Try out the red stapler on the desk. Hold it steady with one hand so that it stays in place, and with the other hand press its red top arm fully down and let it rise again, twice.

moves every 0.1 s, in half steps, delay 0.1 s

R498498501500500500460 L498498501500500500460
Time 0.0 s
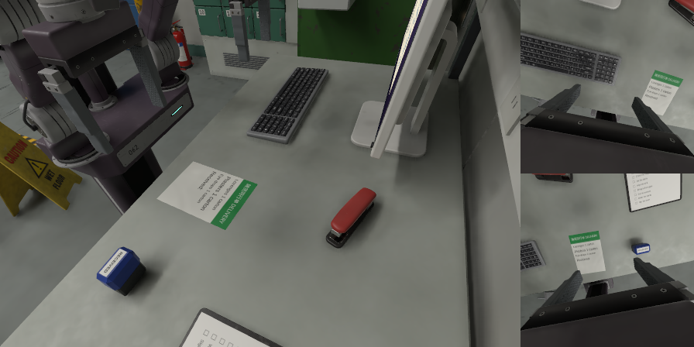C546 R446559336500600500457500409110e401522368 L492567419500600500457500409110e444524452

R517506500498498494460 L505510489498502497460
R544516495496494488460 L518526470493504490460
R571528493496492481460 L531540450489506485473
R593536489494490475460 L538552437487508482500
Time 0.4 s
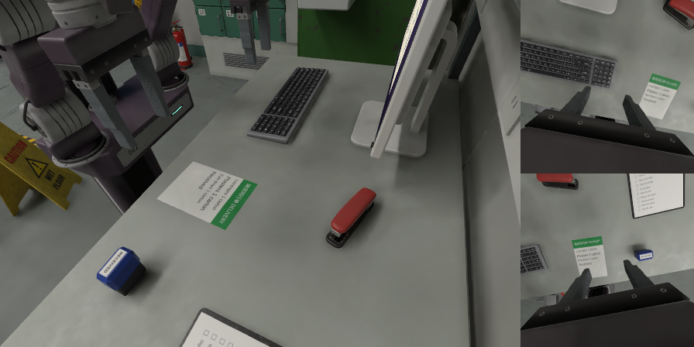C546 R453562336506600499460501408070e402522369 L495571414504600497456499410057e443524452

R604540486493488470460 L543558429485510479500
R605540488492488469465 L544558428484510477500
R605540488491488467500 L543558427485510476500
R605540488491486467500 L544558428485510476500
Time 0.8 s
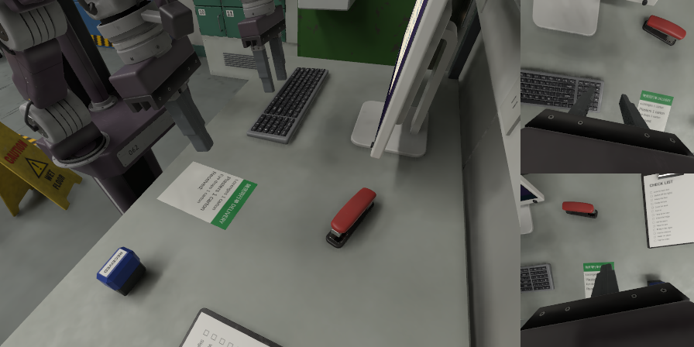C546 R475571333525597495468504405000e405525368 L504584399518598487449498414055e443525449

R603544489494486468500 L544556428484510477500
R603544489494488468500 L546556427484510477500
R603544489492488469500 L546558427484510477500
R601546489492488469500 L545556430484510477500
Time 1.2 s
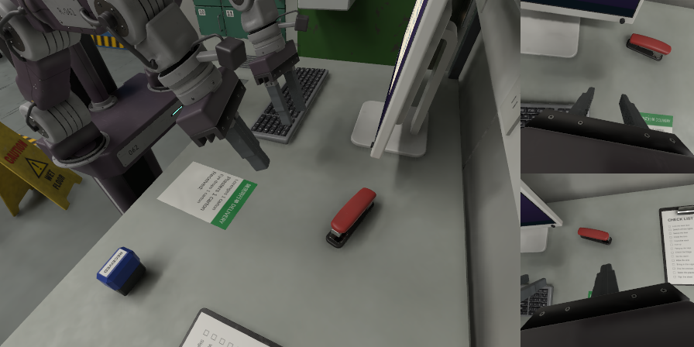C546 R497581330546588494479505402000e410528367 L514597384531592475443497418055e445528444

R599550490491488467500 L545556430484510477500
R596552489491488467500 L545556430484512477500
R592556490494488468500 L548556430484512477500
R586562492494488468500 L549554432484510477500
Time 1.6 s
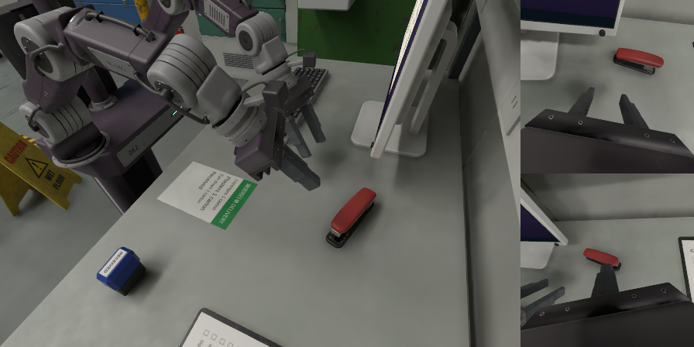C546 R521594328567574496490503401000e419539362 L525611367543581461435498424055e451539436

R568562495493490470500 L545548443485508479500
R544554495494492478500 L537538456488506484500
R520534497495494486500 L523520474492504489500
R504512499497498492500 L507506490
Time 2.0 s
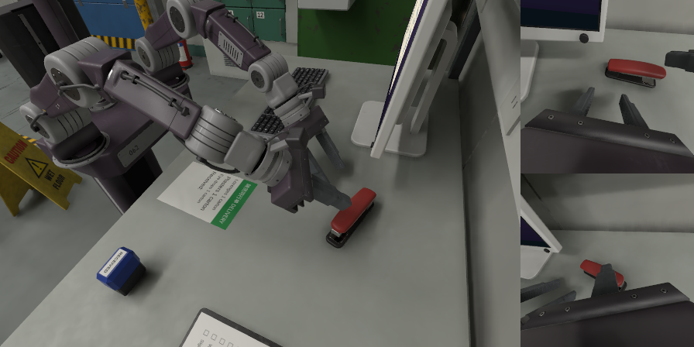C546 R531605326577563498496501400000e424546360 L533619357550574454432500427055e455548432

hold
R497498502
hold
hold
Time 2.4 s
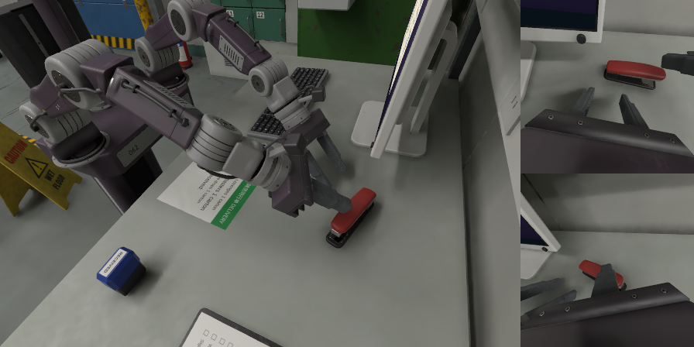C546 R531606326579562497497500400000e424547359 L533620356551572453432500427055e455549431

hold
hold
R496494505 L498496504
hold
hold
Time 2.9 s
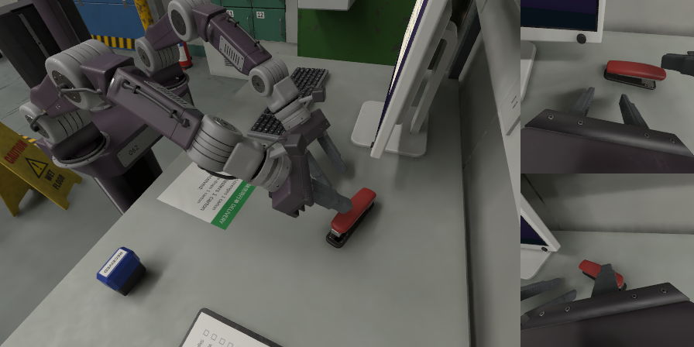C546 R531606326579562497497500400000e424547359 L533620357551572453432500427055e455549431

hold
R498502497 L516506478494502492500
R497506492 L533514456488502487500
R500510490 L537520453487500485500
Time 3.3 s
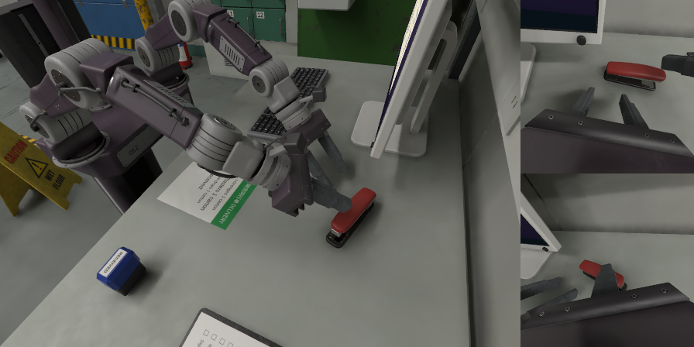C546 R531606326579562497497500400000e424547359 L535620355552570451431500427055e456551430

R501510492 L535522460488500487500
R498510497 L524516472490500490500
R497508500 L514510485494500495500
L505504494
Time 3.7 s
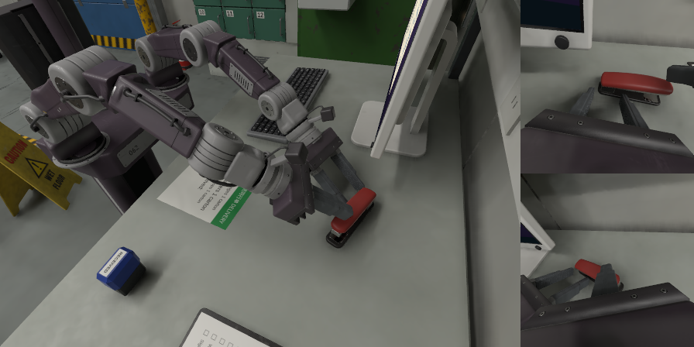C546 R531609324579562497497500400000e425549358 L542625346557562446431500427055e459564426

R497500502
L500498503499500498500
hold
hold
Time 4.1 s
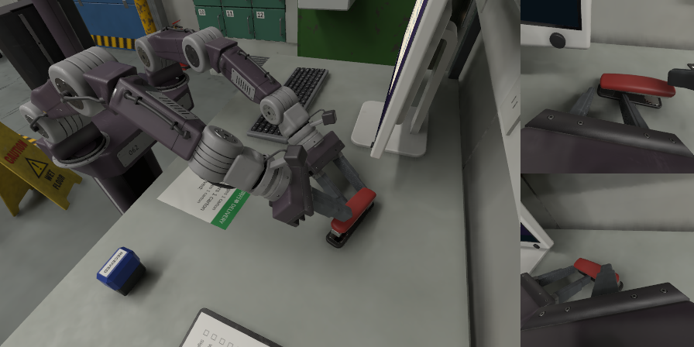C546 R531609324579562497497500400000e425549358 L543626345558560445431500427055e460567426

L498498501500500500460
L498498501500500500460
L498498501500500500460
L500498503500500500462
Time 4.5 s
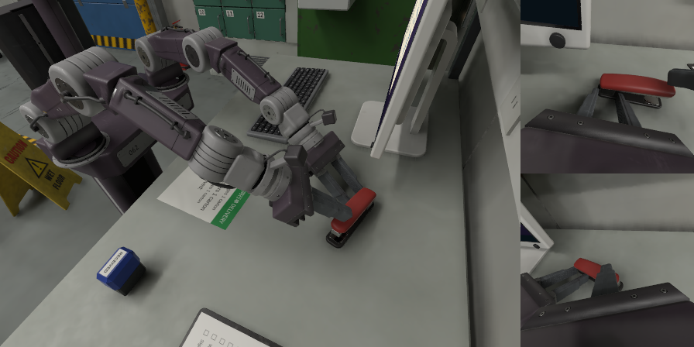C546 R531609324579562497497500400000e425550358 L543626345558560445431500427029e460567426

hold
hold
hold
hold
R497514502
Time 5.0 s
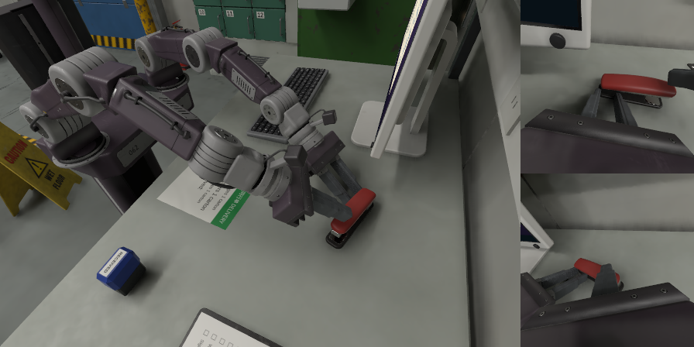C546 R531609324579562497497500400000e425550358 L543626345558560445431500428030e460567426

R496532501
R494540499
R492542499
R494542502
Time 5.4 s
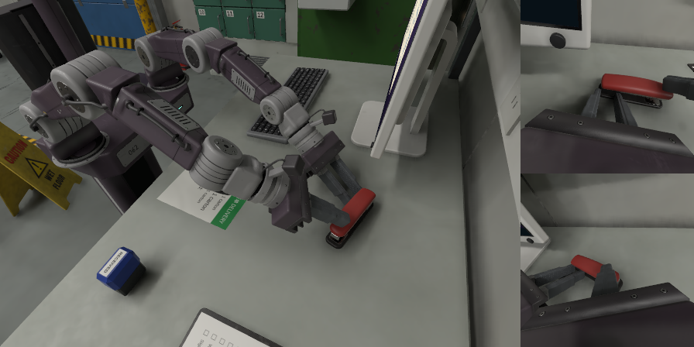C546 R531614324579561497497500400000e425551357 L543626345558560445431500427030e460567426

R495538504 L498498501
R495534504
hold
hold
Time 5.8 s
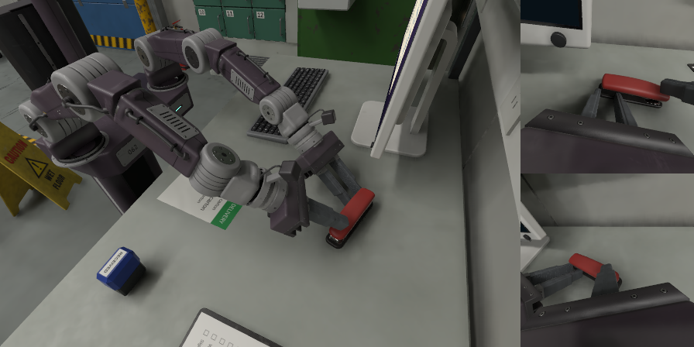C546 R530615323581559497497499400000e425552356 L543626345558560445431500427030e460568426

R498516504
R499496506
R503474508
R503466508
